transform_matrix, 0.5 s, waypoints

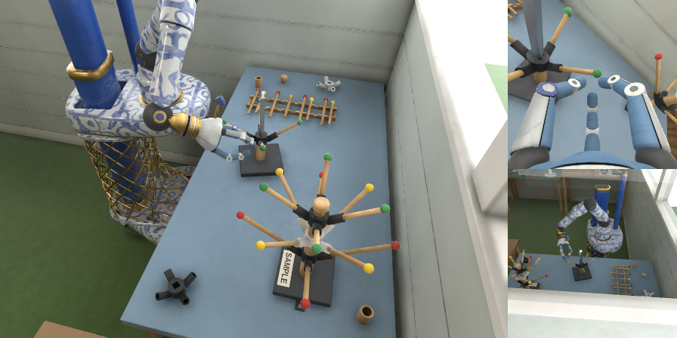R 407 -344 175, 87 16 -46, 17 -99 -2, 22, tips 0 -19 146, 17 10 147, -17 10 147. Base. Camera 469 -1070 819, -4 70 -71, 100 7 1
matrix: 0.454 0.168 0.875 0.407 0.062 -0.986 0.157 -0.344 0.889 -0.017 -0.458 0.175; gripper: 0.022; thumb: 0.000 -0.019 0.146; index: 0.017 0.010 0.147; middle: -0.017 0.010 0.147
base: 0.000 0.000 0.000

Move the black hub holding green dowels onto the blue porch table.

matrix: 0.358 0.573 0.737 0.401 0.673 -0.706 0.221 -0.320 0.647 0.417 -0.639 0.177; thumb: 0.000 -0.019 0.147; index: 0.017 0.009 0.147; middle: -0.017 0.009 0.147
